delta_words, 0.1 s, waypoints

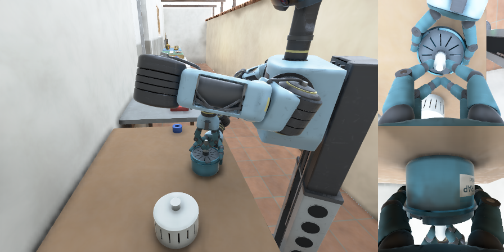R 73 467 648, -40 40 -83, 90 0 -43, 111, tips 18 -65 131, 19 63 132, -19 64 131, -19 -67 129. L 66 396 621, -4 100 1, 98 4 -21, 15, tips 19 14 131, 19 -18 131, -19 -5 127, -19 5 127. Base. Camera 525, 0 45 89, 100 1 0

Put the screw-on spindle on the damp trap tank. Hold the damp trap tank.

R near 1 tipaway 0 close 15t500527505i501459503m501467505r500531506 L left 14 away 10 cw 58 close 15t500480491i500534480m500519488r500481488 B500500500
